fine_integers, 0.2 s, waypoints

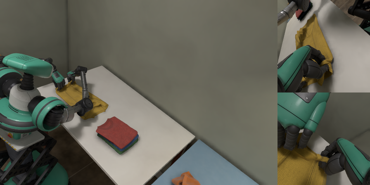R 567 148 26, 0 7 -100, 10 99 6, 5, tips 15 33 123, 21 53 126, 2 54 125, -13 54 122, -30 57 111. L 443 162 29, 10 6 -99, 8 99 6, 0, tips 19 -45 122, 21 -64 124, 5 -57 127, -13 -57 122, -29 -59 110. Base. Camera -484 -974 1197, 72 33 -61, 54 -82 18
56679,14762,2610,-1508,-31362,-1023,497,1487,3336,12298,2108,5257,12565,244,5410,12537,-1293,5386,12231,-3030,5741,11089,44290,16155,2893,1281,30434,911,29,1872,-4492,12203,2051,-6376,12419,471,-5667,12661,-1302,-5715,12199,-2906,-5910,11030,0,0,0

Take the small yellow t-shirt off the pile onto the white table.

56682,15018,2660,-1515,-31360,-1022,5061,1491,1161,12459,2053,8015,12561,389,7989,12554,-1253,7792,12241,-2842,7837,11011,44278,16394,2913,1283,30438,917,5062,1492,-1078,12429,2103,-8112,12523,427,-7685,12566,-1292,-8115,12183,-2754,-8197,10884,0,14,3
